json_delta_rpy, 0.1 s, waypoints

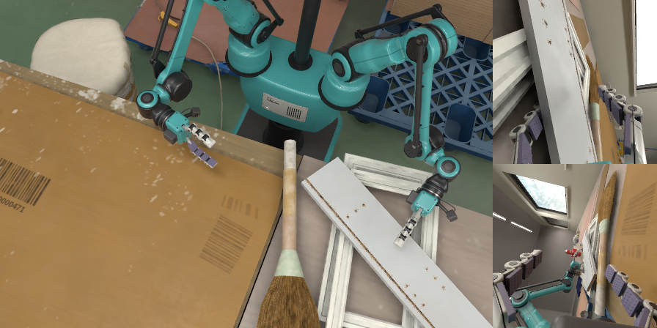R 530 -83 175, 30 95 0, 0 0 -100, 116. L 529 481 58, 92 -22 -32, 29 -17 94, 90. Camera 1029 192 1320, -40 -14 -90, -38 92 2

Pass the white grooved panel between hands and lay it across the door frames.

{"right": {"position": {"x": -0.2, "y": -0.2, "z": -0.4}, "rotation": {"roll": 0.0, "pitch": -0.1, "yaw": 0.7}}, "left": {"position": {"x": -48.5, "y": 12.5, "z": 20.0}, "rotation": {"roll": 0.3, "pitch": 0.3, "yaw": -0.2}, "grip": 0.80}}
